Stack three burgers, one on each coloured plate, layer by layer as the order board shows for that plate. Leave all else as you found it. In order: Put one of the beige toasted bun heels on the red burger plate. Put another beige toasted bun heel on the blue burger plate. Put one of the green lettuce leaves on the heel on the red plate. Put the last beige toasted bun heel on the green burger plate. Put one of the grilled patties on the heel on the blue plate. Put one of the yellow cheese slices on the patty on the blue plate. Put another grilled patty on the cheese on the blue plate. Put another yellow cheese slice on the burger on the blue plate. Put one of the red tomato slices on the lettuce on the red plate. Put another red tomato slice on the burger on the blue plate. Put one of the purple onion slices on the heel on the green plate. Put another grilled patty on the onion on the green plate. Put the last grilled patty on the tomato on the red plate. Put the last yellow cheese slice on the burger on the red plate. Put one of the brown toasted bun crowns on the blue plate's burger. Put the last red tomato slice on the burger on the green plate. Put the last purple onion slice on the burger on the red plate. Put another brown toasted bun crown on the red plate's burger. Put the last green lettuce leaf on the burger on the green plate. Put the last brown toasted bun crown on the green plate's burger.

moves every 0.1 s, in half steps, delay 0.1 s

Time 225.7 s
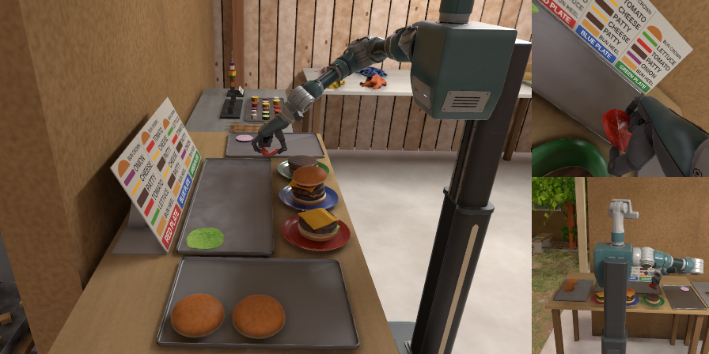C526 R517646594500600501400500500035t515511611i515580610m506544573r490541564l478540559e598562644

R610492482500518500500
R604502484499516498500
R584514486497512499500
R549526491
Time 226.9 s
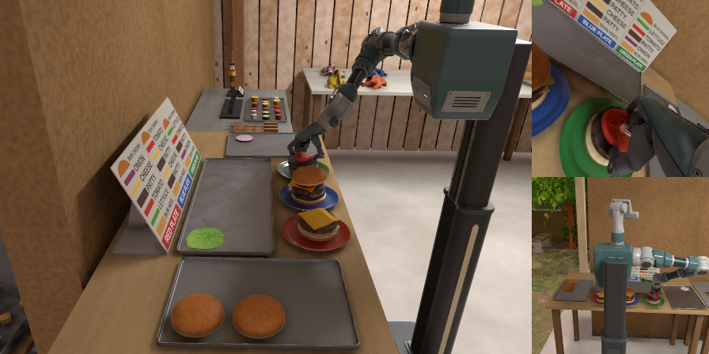C526 R540649591500600500401500513039t515509614i515583614m506544573r490541565l478540559e606557646

R501468497t498489510i500514512
R501464497t501492505
R503464497t501495501i501503501r500500501
R502466499t501498500
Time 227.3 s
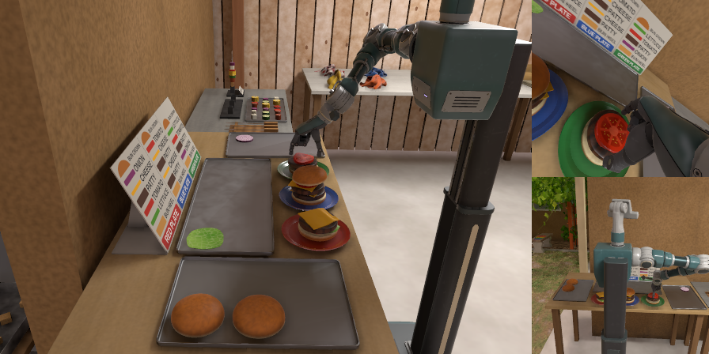C526 R540642591500600500401500513058t516498624i515597625m506544574r490541566l479539560e608553647

R502472499t498499500
R501484497t498499500
hold
hold
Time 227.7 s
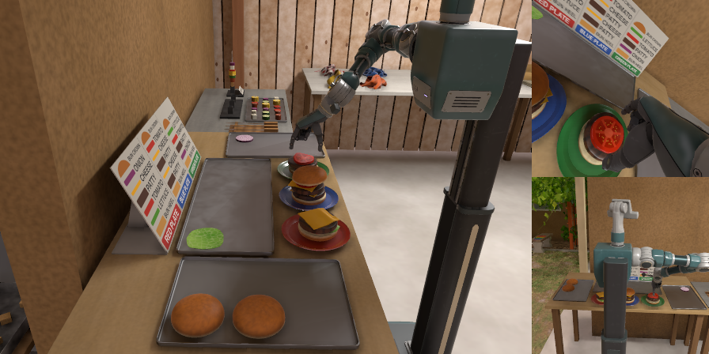C526 R540638591500600500401500513059t515496624i515597626m506544574r490541566l479539560e609551647

hold
R489500518500504500500t500503501i500497501
R473502540500510500500t500508501i500493501m500500498r500500498l500501498
R457502562500514500500t500502500i500498500m500499500r500499500l500501500
R446502574500514500500t500505500i500496500m500500499r500500499l500500499
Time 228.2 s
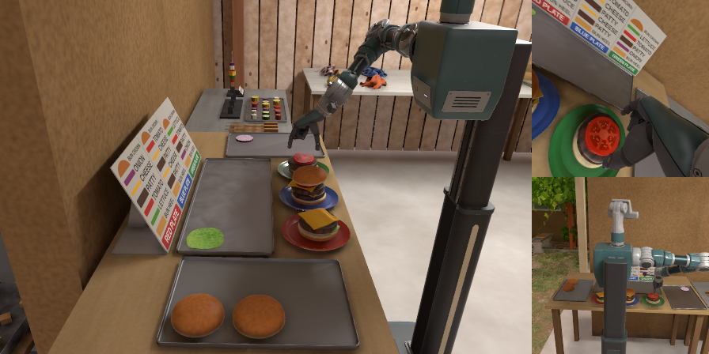C526 R536639597500600500401500517052t515501625i515592626m506544573r490541565l479539559e609550647

R442502581500516500500t500496499i500504499m500500501r500500501l500500501
R441502584500516500500m500500501
R441504584500518500500l500500501
R441504584502518499500
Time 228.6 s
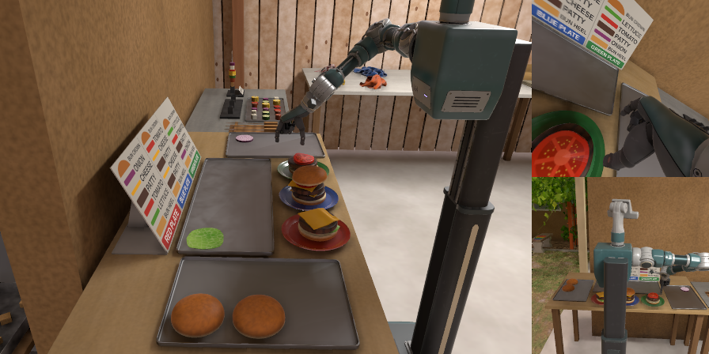C526 R522640616501600499405501530056t515498624i515596625m506543574r490540566l479539559e608551647

R443506583502520499500
R441506584501520502500e473518496
R443508583501520502500e468522493
R441506584502520499500e463526491
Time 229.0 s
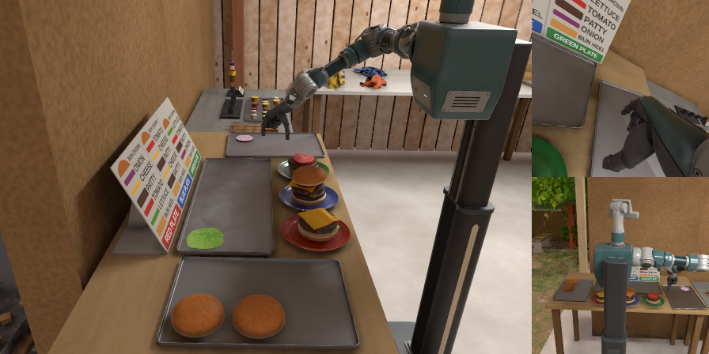C526 R510641632501600499409501541057t515497624i515596625m506543574r490540566l479539560e602556646

R442508581502518499500e458528488
R443508583500518500500
R443508583500518500500
R443508583501518502500
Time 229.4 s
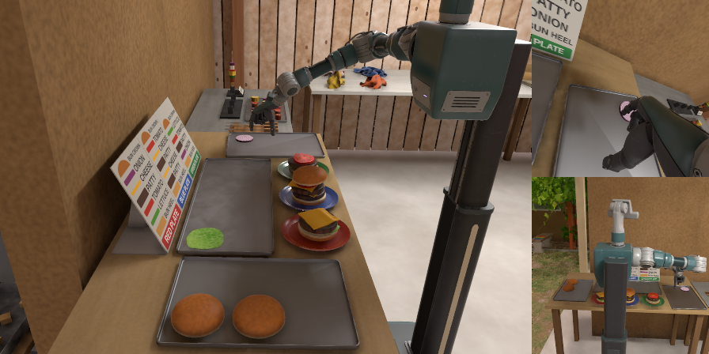C526 R496644652502600499416502555057t515497624i515596625m506543574r490540566l479539560e592562643

R443506579503516501500
R448506575502516499500
R456504560502514499500
R470502543503512501500
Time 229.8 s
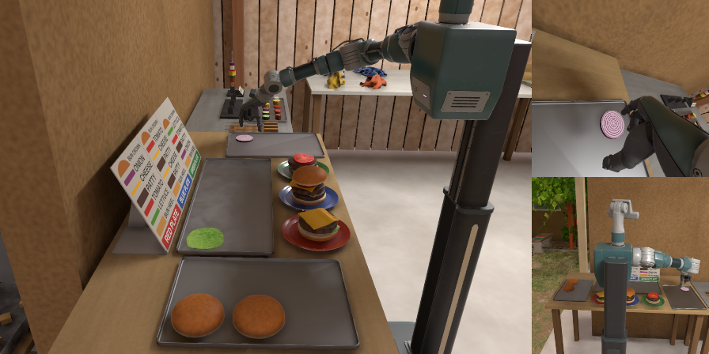C526 R484646668502600498423502564057t515497624i515596625m506543574r490540566l479539560e579568636

R488500521
R499498504
hold
hold
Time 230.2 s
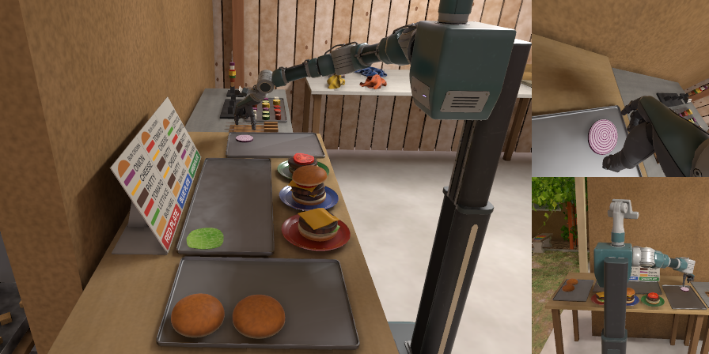C526 R482646671501600499425501566057t515497624i515596625m506543574r490540566l479539560e576569634

hold
hold
hold
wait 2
R501516496
